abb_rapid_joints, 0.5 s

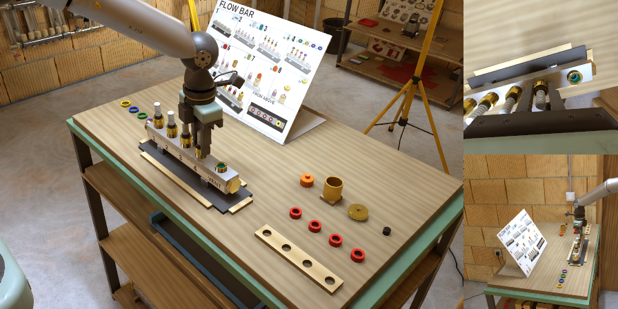R joints -27 35 -43 99 28 58 164, 561 -39 119, 0 0 -100, -18 -98 0, 26. Torso joints 542. Base. Camera 84 -653 668, 55 59 -59, 74 -67 2
MoveAbsJ [-27.3,34.9,-43.4,98.9,27.8,57.6,163.7], vmax, fine, tool0;
g_MoveTo 26.4;
Set_torso [542.0];
Set_base [0.0,0.0,0.0];

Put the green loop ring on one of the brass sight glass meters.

MoveAbsJ [-27.5,34.6,-43.6,98.8,27.3,57.9,163.6], vmax, fine, tool0;
g_MoveTo 38.4;
Set_base [0.0,0.1,0.0];
